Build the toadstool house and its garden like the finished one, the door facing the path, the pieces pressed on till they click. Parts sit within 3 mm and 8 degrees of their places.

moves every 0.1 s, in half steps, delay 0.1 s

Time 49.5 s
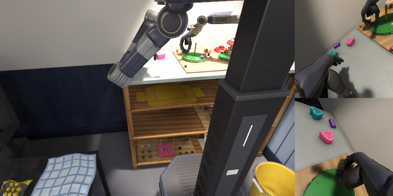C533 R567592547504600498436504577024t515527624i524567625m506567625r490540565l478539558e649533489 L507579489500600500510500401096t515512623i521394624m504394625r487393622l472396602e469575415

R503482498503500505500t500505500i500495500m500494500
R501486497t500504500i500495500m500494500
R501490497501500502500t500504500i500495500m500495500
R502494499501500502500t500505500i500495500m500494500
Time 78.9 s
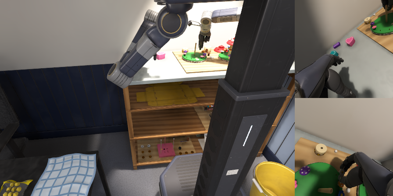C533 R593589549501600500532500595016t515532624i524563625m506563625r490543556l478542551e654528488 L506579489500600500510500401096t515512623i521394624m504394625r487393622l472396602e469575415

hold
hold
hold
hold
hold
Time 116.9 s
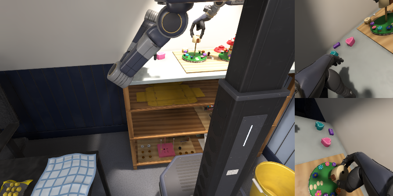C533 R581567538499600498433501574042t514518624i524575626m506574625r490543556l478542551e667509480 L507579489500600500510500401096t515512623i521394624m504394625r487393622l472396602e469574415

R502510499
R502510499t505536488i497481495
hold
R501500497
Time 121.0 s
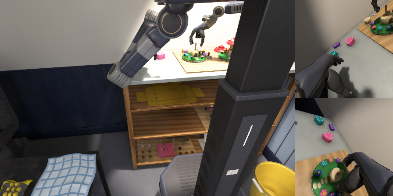C533 R582576536498600498437501578059t515510624i523584626m506585625r490541566l478539559e667513481 L507579489500600500510500401096t515512623i521394624m504394625r487393622l472396602e469575415

R537468454499528498500e529468471
R545482452500534500500e532488469
R551492454500536500500e537506469
R555498459499538498500e535520473
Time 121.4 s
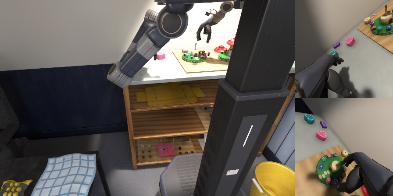C533 R590570526498600498456501590060t515510624i523584626m506585625r490541566l478539559e674506474 L507579489500600500510500401096t515512623i521394624m504394625r487393622l472396602e469575415

R557502463499538498500e529516474
R555504464500536500500
R556506466502536499500
R559508466499538498500e526514474
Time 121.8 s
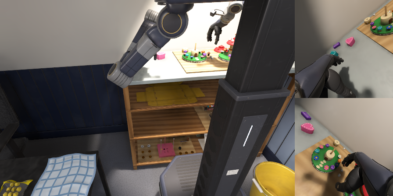C533 R603571518498600499484500599060t515510624i523584626m506585625r490541566l478539559e682508467 L507579489500600500510500401096t515512623i521394624m504394625r487393622l472396602e469575415

R561508469499538498500e524528475
R560510471499536498500
R559510473499536498500
R559512473499538498500
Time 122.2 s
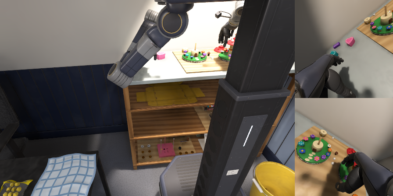C533 R616573511499600500513501599060t515510624i523584626m506585625r490541566l478539559e688512460 L507579489500600500510500401096t515512623i521394624m504394625r487393622l472396602e469575415

R562514474499538498500e516500473
R563514476501536497500e515498471
R562516478501536497500e517502472
R563518480500538500500e515508471
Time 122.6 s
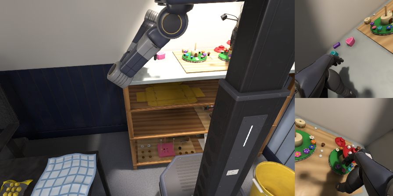C533 R630576506499600500541500591060t515510624i523584626m506585625r490541566l478539559e692513453 L507579489500600500510500401096t515512623i521394624m504394625r487393622l472396602e468575415

R563522480500538500500e516512470
R565524482499536498500e515514471
R566528483499536498500e511514473
R566534483499536498500e510518475
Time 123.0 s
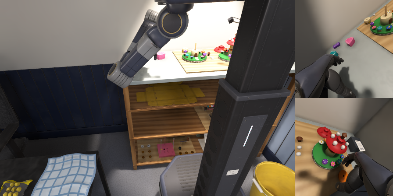C533 R645581502499600500565501576060t515510624i523584626m506585625r490541566l478539559e695515446 L507579489500600500510500401096t515512623i521394624m504394625r487393622l472396602e469575415

R562544486499534498500e507522481
R553552489499530498500
R534546494500520500500
R515534497
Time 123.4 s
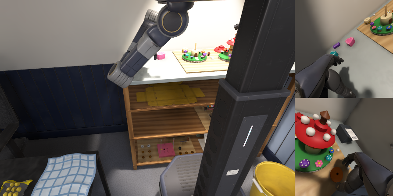C533 R658592500500600499582501558060t515510624i523584626m506585625r490541566l478539559e697520441 L507579489500600500510500401096t515512623i521394624m504394625r487393622l472396602e469574415

R503516498502502499500
hold
hold
hold
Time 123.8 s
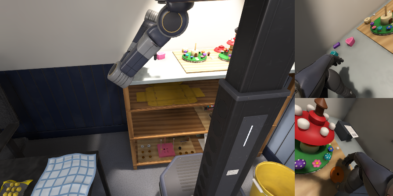C533 R659595500500600500583500556060t515510624i523584626m506585625r490541566l478539559e698523440 L507579489500600500510500401096t515512623i521394624m504394625r487393622l472396602e469574415

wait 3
R499498498
hold
hold
R499506498
R499514498
R499520498
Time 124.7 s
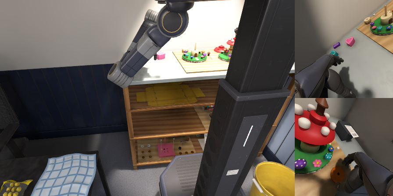C533 R658596500500600500583500556060t515510624i523584626m506585625r490541566l478539559e697523441 L507579489500600500510500401096t515512623i521394624m504394625r487393622l472396602e469574415

R499524498
R499520498e499508506
R500512500e499502506
R500506500e501502502
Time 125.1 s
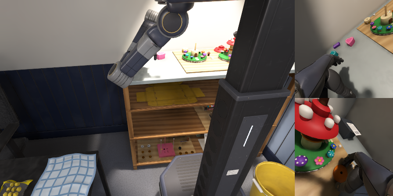C533 R658601500500600500583500556060t515510624i523584626m506585625r490541566l478539559e697526441 L507579489500600500510500401096t515512623i521394624m504394625r487393622l472396602e469574415

Re499502503
hold
Rt500504500i500496500m500496500
Rt500505500i500495500m500495500
